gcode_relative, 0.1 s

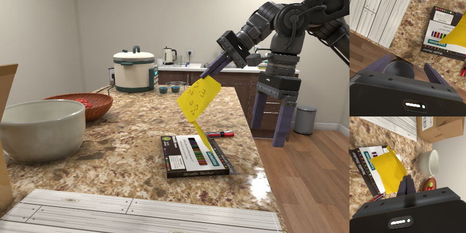R 674 -61 263, 71 18 -68, 66 17 73, 2. L 513 120 155, 10 3 -99, 26 -96 0, 110. Camera 651 741 383, 14 -94 -30, -99 -15 1

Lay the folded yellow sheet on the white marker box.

T1 G91 G1 X-3.3 Y6.5 Z-0.5 A0.0 B0.0 C0.0 S0.0
